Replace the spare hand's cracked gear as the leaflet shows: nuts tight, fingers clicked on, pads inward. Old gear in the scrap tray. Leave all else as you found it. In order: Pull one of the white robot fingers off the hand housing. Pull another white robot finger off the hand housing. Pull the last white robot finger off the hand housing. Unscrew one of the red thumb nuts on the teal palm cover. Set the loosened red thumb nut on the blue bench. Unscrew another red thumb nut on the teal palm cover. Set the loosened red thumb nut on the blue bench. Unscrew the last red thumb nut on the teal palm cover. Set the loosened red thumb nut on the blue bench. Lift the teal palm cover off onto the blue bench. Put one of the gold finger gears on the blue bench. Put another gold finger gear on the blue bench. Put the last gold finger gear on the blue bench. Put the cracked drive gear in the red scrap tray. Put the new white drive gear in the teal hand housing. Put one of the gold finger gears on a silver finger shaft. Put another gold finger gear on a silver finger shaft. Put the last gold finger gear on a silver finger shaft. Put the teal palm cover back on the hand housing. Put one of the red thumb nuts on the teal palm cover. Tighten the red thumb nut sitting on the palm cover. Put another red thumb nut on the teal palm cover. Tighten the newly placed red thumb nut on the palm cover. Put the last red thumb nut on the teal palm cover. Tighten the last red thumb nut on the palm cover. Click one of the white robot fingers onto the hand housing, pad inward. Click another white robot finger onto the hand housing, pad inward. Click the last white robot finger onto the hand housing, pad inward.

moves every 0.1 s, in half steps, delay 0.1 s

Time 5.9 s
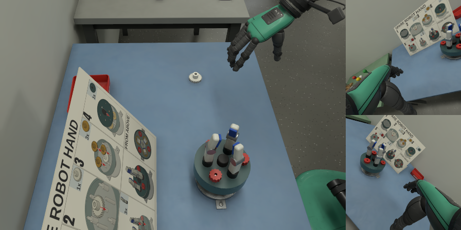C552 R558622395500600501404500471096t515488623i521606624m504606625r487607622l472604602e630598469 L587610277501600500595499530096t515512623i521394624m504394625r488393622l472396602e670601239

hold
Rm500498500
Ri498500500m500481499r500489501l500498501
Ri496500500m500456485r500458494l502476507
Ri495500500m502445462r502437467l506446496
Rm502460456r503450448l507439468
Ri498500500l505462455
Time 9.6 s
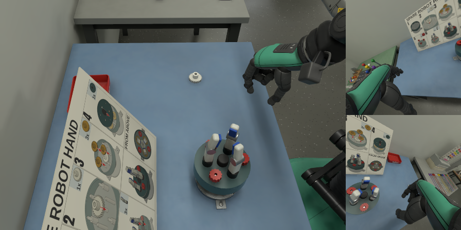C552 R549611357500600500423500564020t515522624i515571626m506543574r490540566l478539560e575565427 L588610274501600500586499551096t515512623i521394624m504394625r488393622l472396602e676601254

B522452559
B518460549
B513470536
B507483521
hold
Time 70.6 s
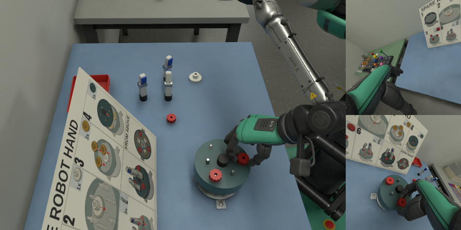C552 R545641337497600500412497547022t515529625i524565626m506567625r490540566l479539560e545570404 L589610271501600500575499567096t515512623i521394624m504394625r488393622l472396602e680601270

Rt501514495i498490497l501500497
R501500503t501516495i498490497m500494498r500500497l501500497
R501500503t501518494m500493497r500500497l501500497
Rt501519494i498489496r500500497
R501500503500484500500t502523492i498487495m500491496r500500497l500500498
R501500503500458500500t502525491r500500497l500500498
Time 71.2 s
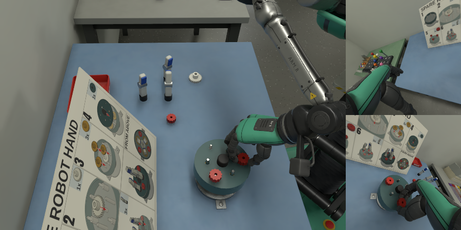C552 R545641337497600500412497547018t515530624i524562626m506564625r491540561l480539555e545570404 L589610271501600500575499567096t515512623i521394624m504394625r488393622l472396602e680601270

R501500503500428500500l500501498e490490552
R501500503500402500500i497488496r499501498l500501498
R500500504500386500500e485500607
R500500504500380500500
R499502502501382498500i497486495r500501499l500501499e496524614
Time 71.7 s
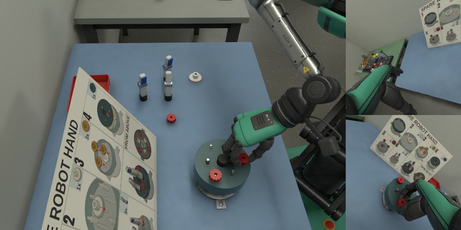C552 R545641337497600501402498478017t518531624i524562626m506563624r490540557l479540552e543569421 L589610271501600500575499566096t515512623i521394624m504394625r488393622l472396602e680601270

R499502502499388497500
R499500502498396499500t498523491r500502499
R499500502496408500500e507522551
R497500501497418498500
R496500500498424499500
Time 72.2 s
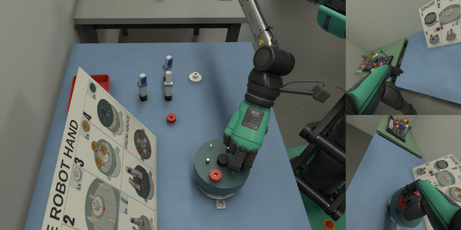C552 R546642338498600502464501407017t516532624i524562626m506565624r490542556l478541551e543575443 L589610271501600500575499567096t515512623i521394624m504394625r488393622l472396602e681601270

R496498500498424499500e495528501
R496498500498422499500e491544492
R496500500498420499500
R496500500500410500500
R497500498500398500500e486518429
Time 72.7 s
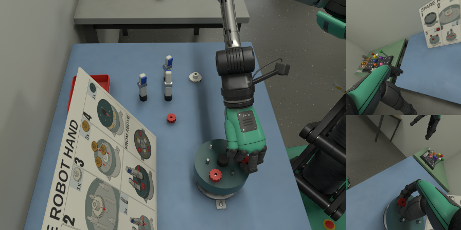C552 R546642338499600503536503407017t515531624i524562626m506565624r490542556l478541551e541583442 L589609271501600500575499567096t515512623i521394624m504394625r488393622l472396602e680601270

R497500498498388499500
R497500498498384499500e494512396
R498500496500382500500
R499500495500382500500e513502384
R500498496501396498500
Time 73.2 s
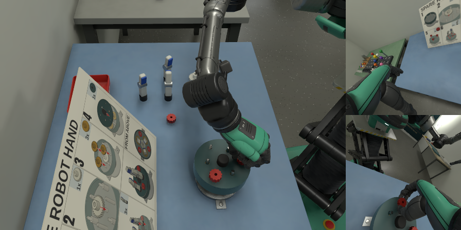C552 R546642339498600502596502472017t515532624i524562626m506565625r490542556l478541551e539587419 L589610271501600500575499567096t515512623i521394624m504394625r488393622l472396602e680601270

R502498497500418500500t501519493i498488496l500501500
R501500498500452500500t500508498i499495499m500496499l500501500
R501498498502484501500t500499500i500501500m500501500l500499500
R501496498502518501500l500499500e498492511
R501492498499548502500t500499500i500502500m500502500
